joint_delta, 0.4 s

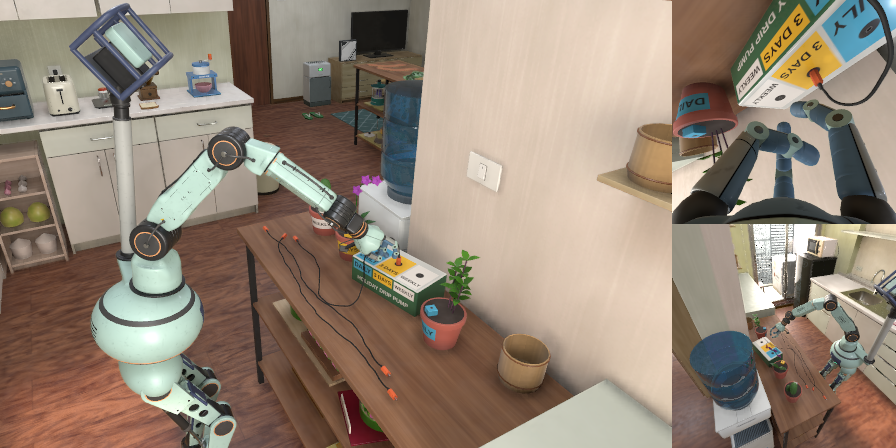R joints 35 29 90 55 27 -102, 599 -329 178, 65 -8 -75, 70 44 57, 26, tips 0 28 103, 16 8 146, -15 9 147. Torso joints 284. Base. Camera -181 -1401 1017, 42 77 -48, 88 -48 1

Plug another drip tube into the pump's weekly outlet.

R498469525232418621499t500500500i500500500m501500500 B500500500
